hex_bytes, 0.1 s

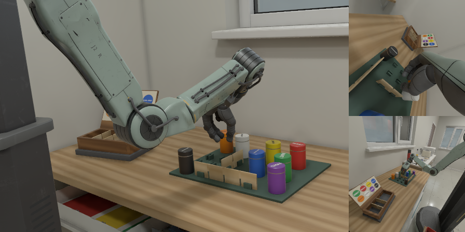R 118 366 1219, 19 95 23, -75 -1 66, 18, tips 20 37 149, 30 74 149, 8 74 150, -14 48 80. Base. Camera 1274, -2 23 97, 100 8 0

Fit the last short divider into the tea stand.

8137B88538067FB809D84800800800800800800800800800800800800800800800
